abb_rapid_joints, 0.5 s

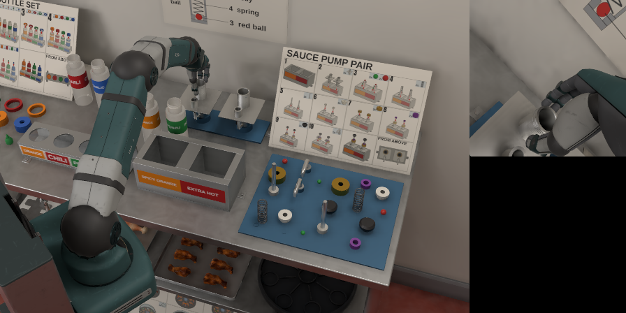R joints -38 56 68 19 0, 628 459 138, 0 0 -100, 79 61 0, 46, tips 15 16 124, 21 77 126, 4 77 125. Torso joints 674. Base. Camera -166 -826 1350, 41 57 -71, 80 -61 -3
MoveAbsJ [-37.7,55.6,68.0,19.5,-0.1], vmax, fine, tool0;
g_MoveTo 46.2;
Set_thumb [15.1,16.1,124.4];
Set_index [21.0,77.2,125.7];
Set_middle [4.2,77.2,125.4];
Set_torso [673.5];
Set_base [0.0,0.0,0.0];

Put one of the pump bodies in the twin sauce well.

MoveAbsJ [-37.8,55.8,68.0,19.1,-0.1], vmax, fine, tool0;
g_MoveTo 30.3;
Set_thumb [15.2,23.2,124.4];
Set_index [21.0,66.2,125.7];
Set_middle [4.3,68.0,125.4];
